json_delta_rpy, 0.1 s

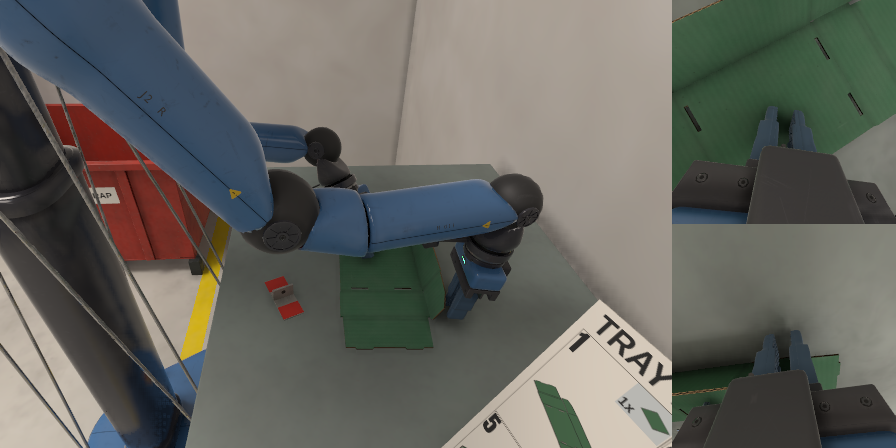R 555 -131 26, -14 3 -99, -7 -100 -2, 17. L 433 32 20, 41 -40 -82, -69 -72 0, 16. Base. Camera 300 -562 544, 8 79 -61, 100 -9 3

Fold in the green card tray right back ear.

{"right": {"position": {"x": -8.5, "y": -0.5, "z": 1.0}, "rotation": {"roll": -0.2, "pitch": -0.4, "yaw": 0.0}}, "left": {"grip": 0.18}}
